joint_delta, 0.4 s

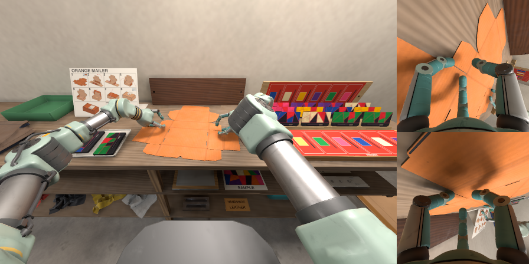R joints 100 -17 120 59 75 104 -6, 694 -120 27, 25 62 -75, -42 76 49, 39, tips 0 -27 146, 24 14 147, -24 14 147. L joints 81 37 -77 63 -100 56 -18, 749 219 29, 56 -47 -68, 69 -18 70, 39, tips 0 28 147, 24 -13 147, -24 -14 147. Torso joints 252. Base. Head 0 37. Camera 114 2 451, 79 0 -61, 0 -100 0

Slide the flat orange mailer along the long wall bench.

R547479538668429564326501t500498501i500500501m500500501 L489576501650545556407501t500500500i500498500m500500500 B500500500 E500500
